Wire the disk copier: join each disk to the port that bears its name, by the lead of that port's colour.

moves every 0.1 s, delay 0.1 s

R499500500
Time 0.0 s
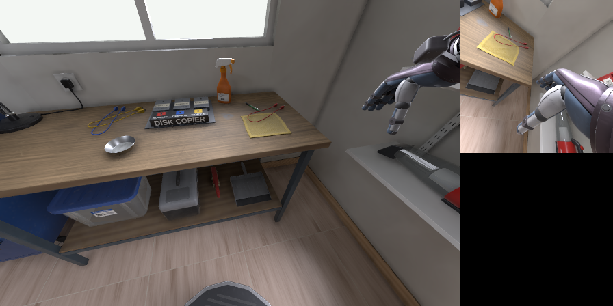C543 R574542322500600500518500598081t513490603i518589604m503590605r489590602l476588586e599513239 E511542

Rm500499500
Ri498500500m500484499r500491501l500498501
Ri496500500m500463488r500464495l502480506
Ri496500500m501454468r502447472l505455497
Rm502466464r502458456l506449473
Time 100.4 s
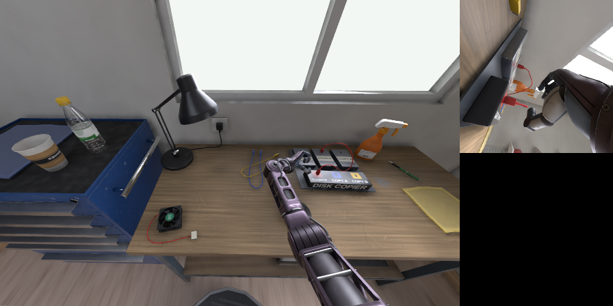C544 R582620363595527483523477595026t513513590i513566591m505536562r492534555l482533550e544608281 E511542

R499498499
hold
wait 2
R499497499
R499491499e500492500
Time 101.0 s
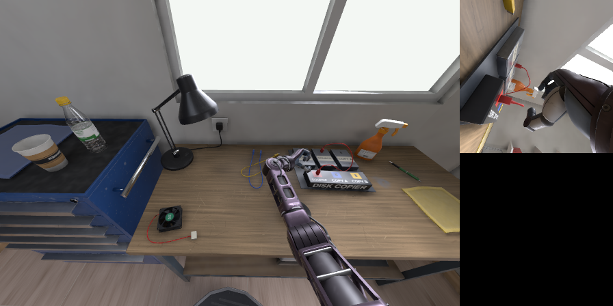C544 R581619362595527483524477594026t513513590i513566591m505536562r492534555l482533550e544608281 E511542

R499482499e500483500
R499475499e501477500
R499472499e501477500
R499473499e500478500
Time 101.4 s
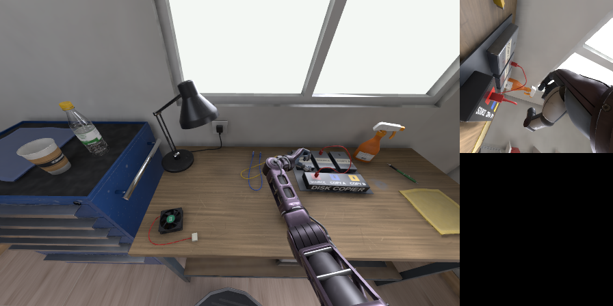C544 R582618362595527483524477594026t513513590i513566591m505536562r492534555l482533550e544607281 E511542

R499478499e500478500
R499485500e499480500
Re499488500
hold
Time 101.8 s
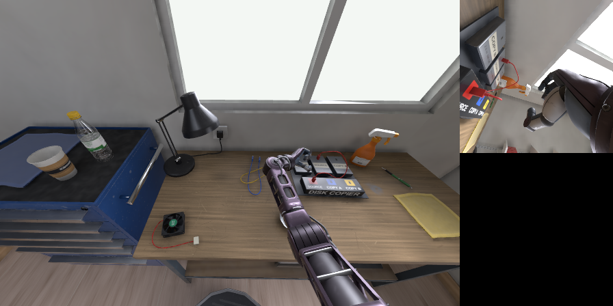C544 R582619363595527483524477594026t513513590i513566591m505536562r492534555l482533550e544608281 E511542

R498500499
hold
hold
R499499499
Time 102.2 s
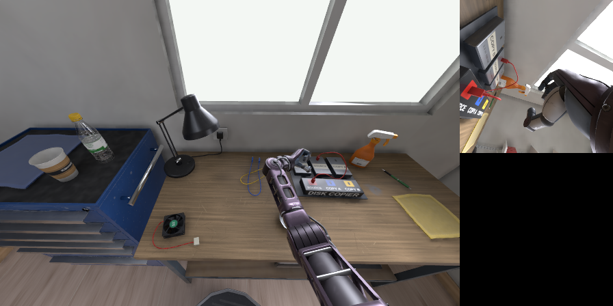C544 R581619362595527483524477594026t513513590i513566591m505536562r492534555l482533550e544608281 E511542

R500499499
R501499498 B500500502
R502499497 B500500503
R503499497500501500500 B500499504
R504499496 B500499505
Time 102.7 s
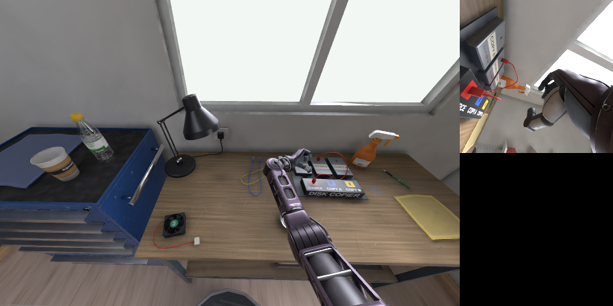C544 R583619362595527482524477594026t513513590i513566591m505536562r492534555l482533550e545609281 E511542

R505499496500502500500 B500499506
R506499495 B500499507
R506499494500502500500 B499499509
R508500493500502500500 B499499510
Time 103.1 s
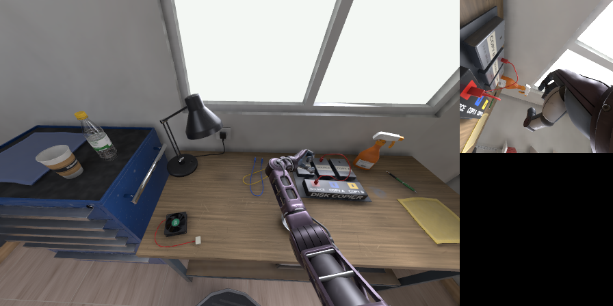C544 R585619360594527480526477594026t513513590i513566591m505536562r492534555l482533550e546609280 E511542

R509499492500502500500 B500498511
R510499491500503499500 B500498512
R511499491500503499500 B500498513
R511499491500503500500 B500498514
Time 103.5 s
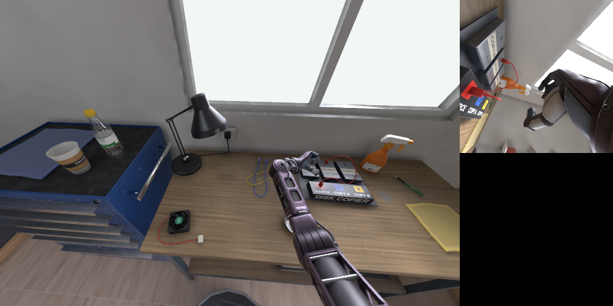C544 R589619357594526477529477593026t513513590i513566591m505536562r492534555l482533550e548610278 E511542

R512499490500503500500 B500498515
R514499489500504500500 B499498515
R514499487500504500500 B499498516
R514499486500504500500 B499497518
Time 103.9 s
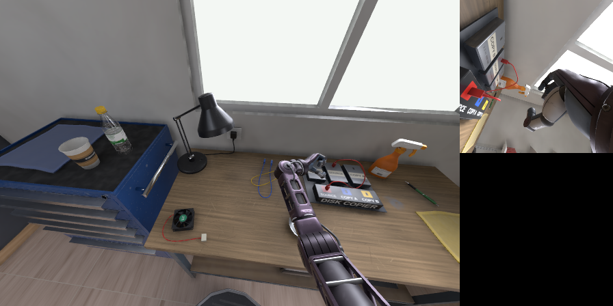C544 R595619353592527472534478591026t513513590i513566591m505536562r492534555l482533550e551611276 E511542

R515499486500504500500 B500497519
R516499486500504500500 B500497519
R516500485500504500500 B499497519
R516499484500504499500 B499497520
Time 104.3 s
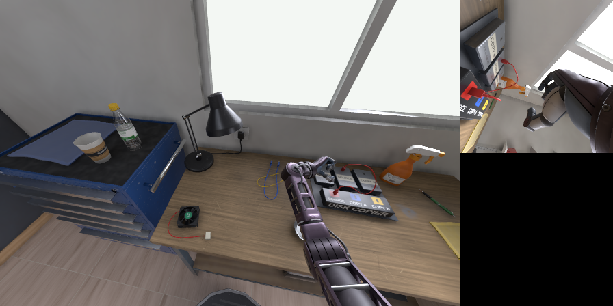C544 R602619347591527468539478590026t513513590i513566591m505536562r492534555l482533550e554613273 E511542

R516499483500505499500 B500497521
R517499483500505500500 B500497522
R517499483500505500500 B499497523
R517499481500505500500 B499497523
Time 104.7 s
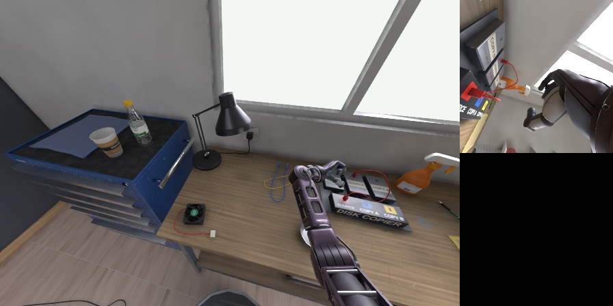C544 R608619341588527462544478587026t513513590i513566591m505536562r492534555l482533550e558614270 E511542

R517499479500505499500 B499497523
R517499480501505500500 B499497523
R517499479500506500500 B500496524
R517499479500506500500e505504490 B500496525
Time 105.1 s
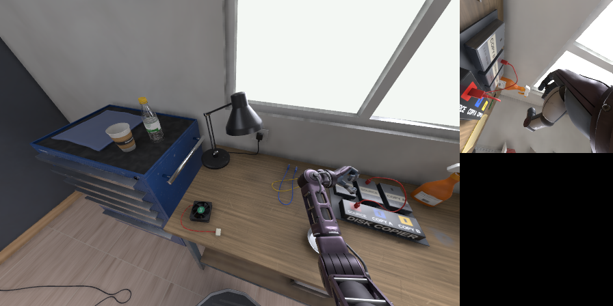C543 R616619333585527456550477583026t513513590i513566591m505536562r492534555l482533550e562616266 E511542

R517500479500506500500e503505490 B499497525
R516500478500505500500e503505489 B499497525
R515498476500505499500e505504488 B499496525
R516499476500506499500e505504489 B499496524
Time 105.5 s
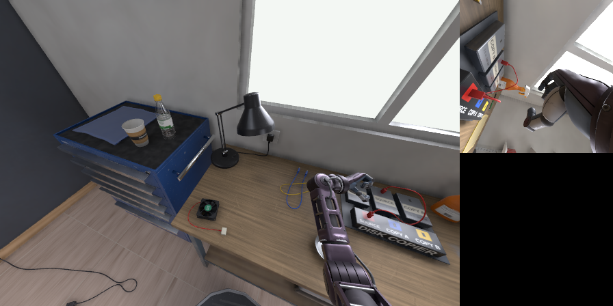C544 R623619324582527450556477580026t513513590i513566591m505536562r492534555l482533550e564618261 E511542

R516500477500506500500e505504490 B500496524
R515499477500506500500e504504489 B500497525
R514499477500505500500e504504489 B499497525
R513499476500505500500e504504488 B499497525
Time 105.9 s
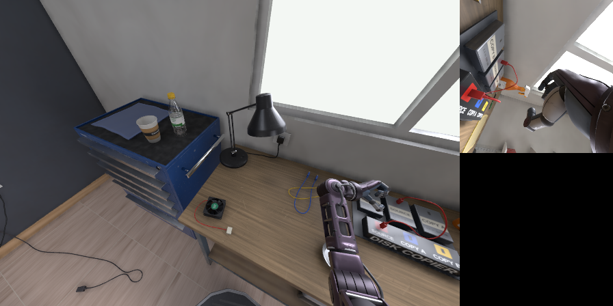C544 R629619315578527443562477575026t513513590i513566591m505536562r492534555l482533550e565620257 E511542

R513499475500505500500e504504489 B499496524
R513499476500506500500e504503489 B500496524
R512499477500506499500e503503490 B500496524
R511499477500505499500e503503489 B499497523
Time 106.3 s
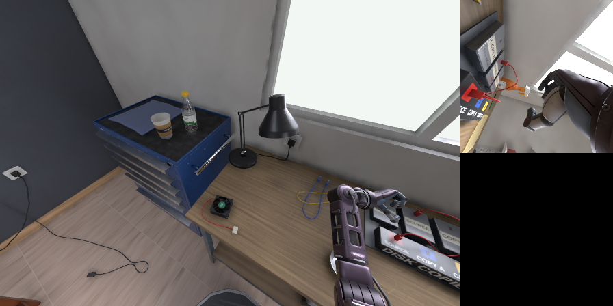C543 R634619305573527438568477570026t513513590i513566591m505536562r492534555l482533550e566621253 E511542

R511499477500505500500e502503489 B499497523
R510499476500505500500 B499497522
R509500477500505500500 B500497522
R509500478500505500500 B500497521
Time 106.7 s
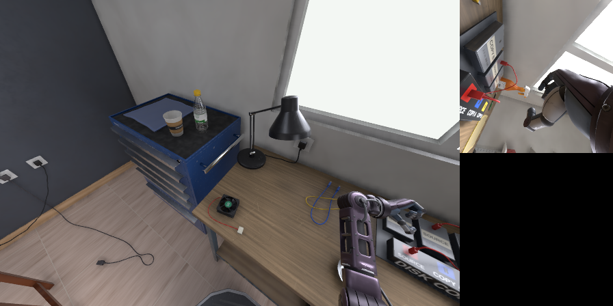C543 R639619296569527433572477565026t513513590i513566591m505536562r492534555l482533550e568622248 E511542

R508499479500505500500 B499497521
R508499479499504500500e500503492 B499497520
R507499479499504500500 B500497519
R506499481500504499500 B500497518
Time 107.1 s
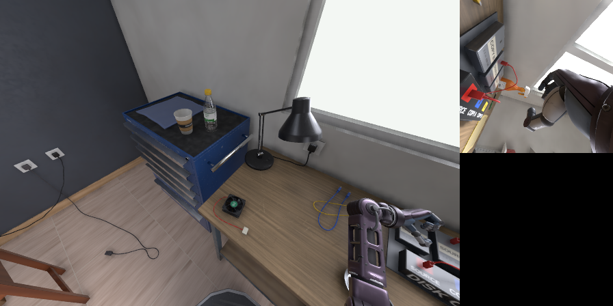C543 R642619288565527429576478561026t513513590i513566591m505536562r492534555l482533550e568623245 E511542

R506500482500504499500 B499498518
R505500482500504500500 B499498517
R504498482500504500500 B500498516
R504499484500503500500 B500498515
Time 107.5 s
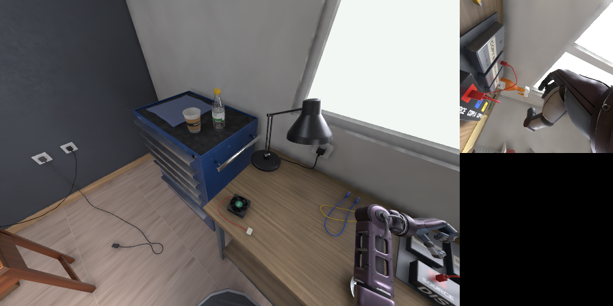C543 R645619280561527426579477557026t513513590i513566591m505536562r492534555l482533550e569624241 E511542

R504500485500503500500e499502494 B499498514
R503500486500503500500e498502496 B499498513
R502499486500503500500 B500498512
R502499488500502500500 B500498510
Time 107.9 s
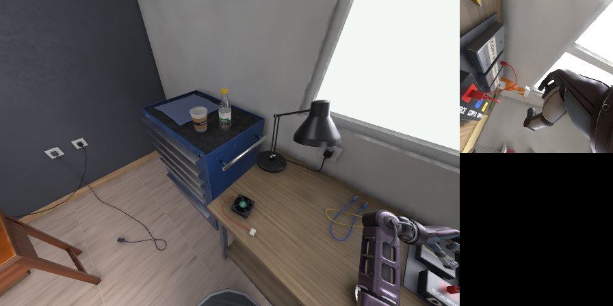C543 R646619275558527423581477554026t513513590i513566591m505536562r492534555l482533550e569624239 E511542

R502499490500502500500 B500499509
R502500491500502500500 B500499509
R501499492500502499500 B500499508
R501499493 B499499506
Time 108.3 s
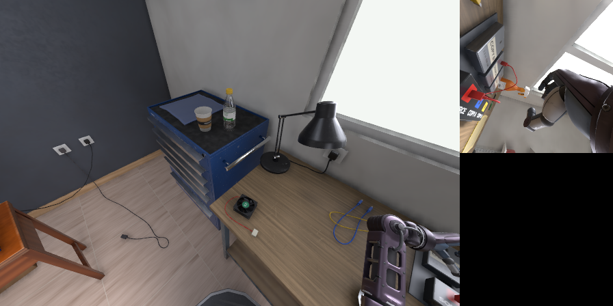C543 R647619271556527422583477552026t513513590i513566591m505536562r492534555l482533550e569625237 E511542

R501500494500501500500 B499499505
R500499495 B500499504
R500499497500501500500 B500500503
R499499499
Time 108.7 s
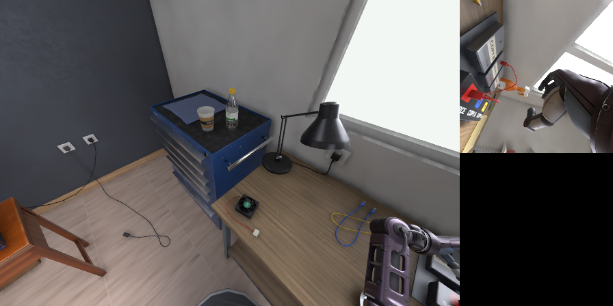C543 R648619269555527421583477551026t513513590i513566591m505536562r492534555l482533550e569625236 E511542

hold
hold
hold
hold
E491500
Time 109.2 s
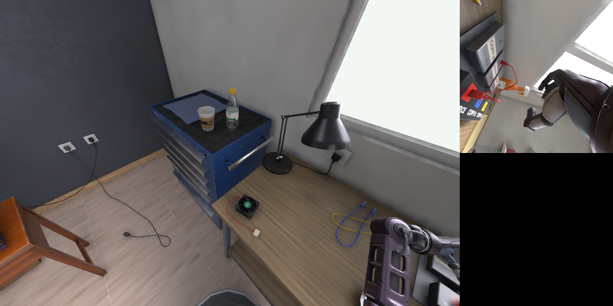C543 R648619269555527421583477550026t513513590i513566591m505536562r492534555l482533550e569625236 E511542

E470501
E441503
E409504
E381505
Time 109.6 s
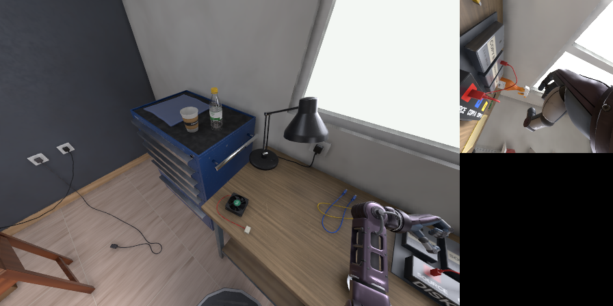C544 R636619299570527434571477567026t513513590i513566591m505536562r492534555l482533550e566624251 E499543

E360506
E346506
E341507
E344506
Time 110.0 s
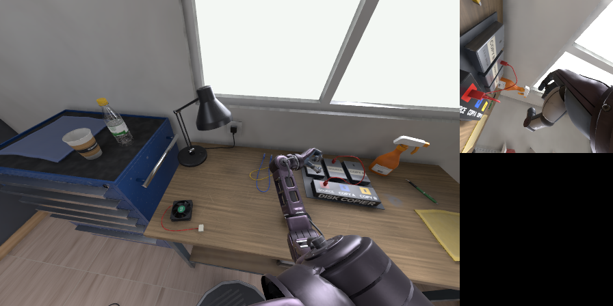C546 R566618369596527489518477596026t513513590i513566591m505536562r492534555l482533550e538624288 E462544

E358506
E380505
E409504
E443502
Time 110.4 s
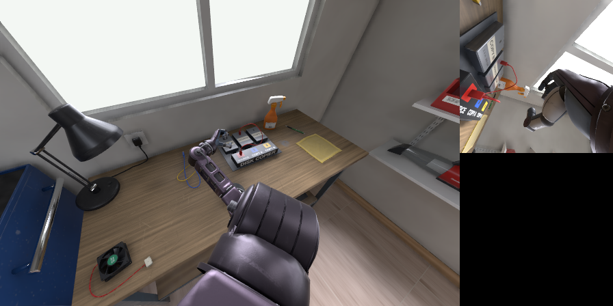C547 R480618385587527541464477590026t513513590i513566591m505536562r492534555l482533550e499623302 E430546

hold
hold
hold
hold
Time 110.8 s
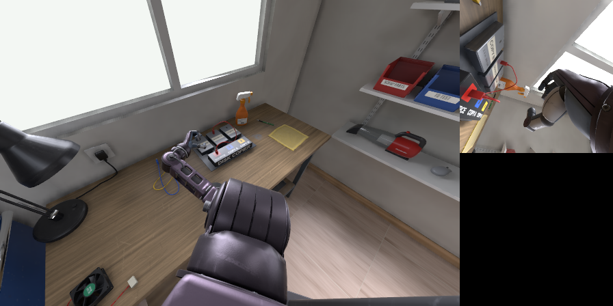C547 R464618383582527550455477586026t513513590i513566591m505536562r492534555l482533550e492623302 E425546

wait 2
R491503498504500507500e490502493
R481507496508500514500e478504485
R471508492511499522500e468505475
R466507490513498526500e465503471
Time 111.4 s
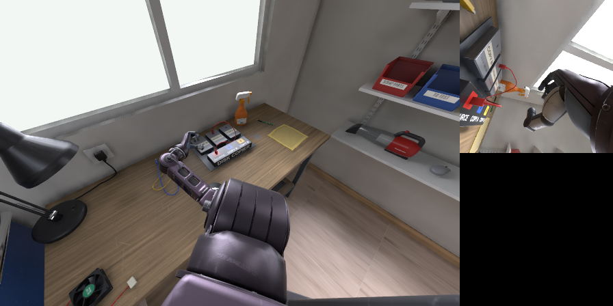C547 R459619382579533552459466584026t513513590i513566591m505536562r492534555l482533550e485624296 E425546

R465504489513498529500e471500477
R467502489512497530500e481499486
R470500491511497531500
R472500491509497531500
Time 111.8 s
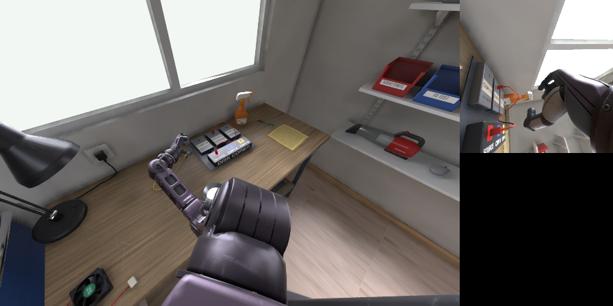C547 R446622378560552561475439576026t513513590i513566591m505536562r492534555l482533550e476624289 E425546

R474499491506498532500
R475498491504499532500
R475499492502500532500e488496495
R476500493500500533500e489496496
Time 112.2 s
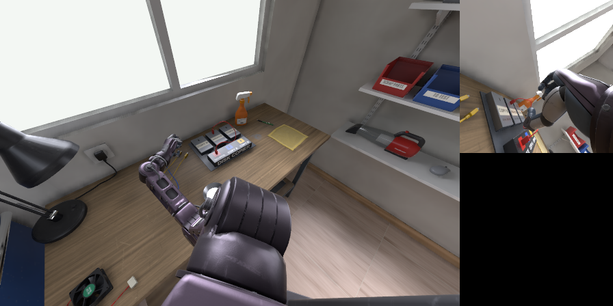C547 R434622375532567567503429570026t513513590i513566591m505536562r492534555l482533550e471623286 E425546

R477502494497501532500
R478504493495502532500
R478507493493504531500
R479509494491505531500
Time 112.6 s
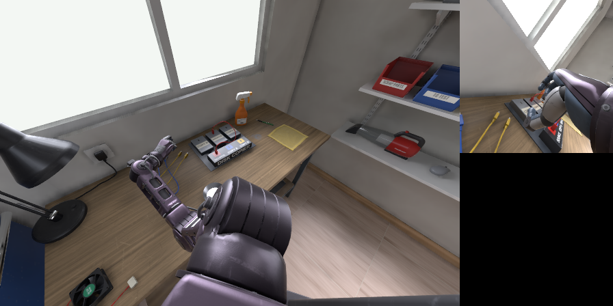C547 R424624373501578563534441573026t513513590i513566591m505536562r492534555l482533550e464621284 E425546

R481512495489507530500
R482514495488508529500
R483518496486509527500
R484521496484510526500
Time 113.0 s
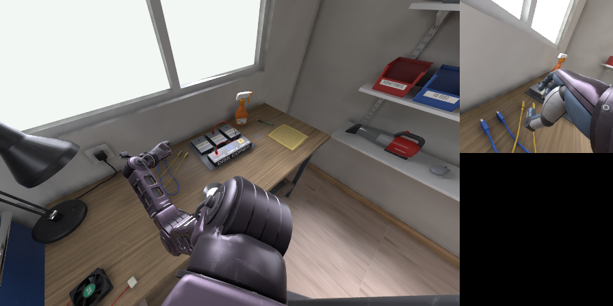C547 R415630371474581552560472575026t513513590i513566591m505536562r492534555l482533550e457617281 E425546

R485524496483512524500e487489505
R486526496483514523500e488489508
R486528497483514520500
R486529499484514518500
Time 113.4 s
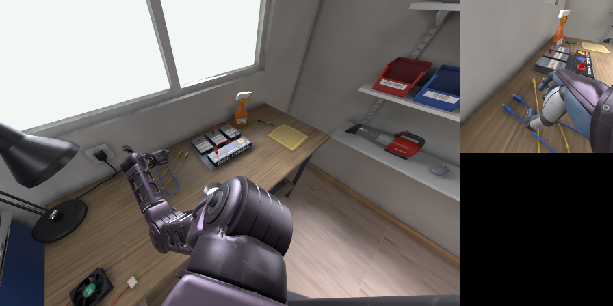C547 R409640369455580539575511565026t513513590i513566591m505536562r492534555l482533550e452612284 E425546

R488527501488510512500
R491522502494505506500e499494515
R496513501498502502500
hold
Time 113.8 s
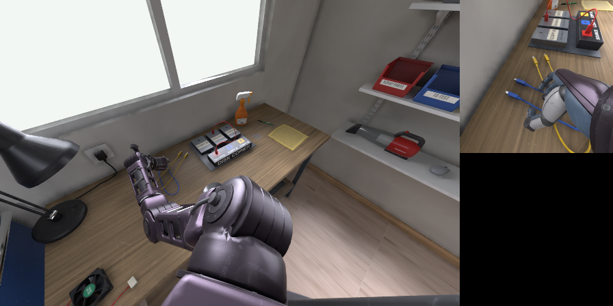C547 R404650370448578534579530553026t513513590i513566591m505536562r492534555l482533550e450609289 E425546

hold
hold
hold
R501499500
R502499501 B500500501
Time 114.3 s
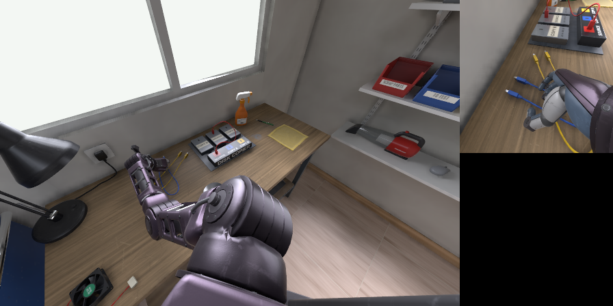C547 R404650370448578534580531552026t513513590i513566591m505536562r492534555l482533550e450609289 E425546

R503499502 B499499504
R505499502500501500500 B499499506
R508499504500502500500 B498498508
R510499506500503500500 B498498511
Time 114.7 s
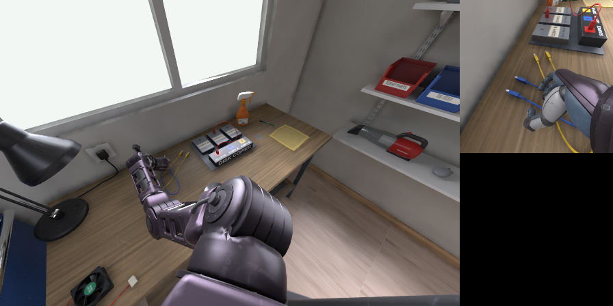C547 R405650371448578535580531551026t513513590i513566591m505536562r492534555l482533550e451609289 E425546

R512499507500503500500 B497497513
R513499508500503500500 B497497515
R515499508500503500500 B497497516
R517499509500504500500 B497497518
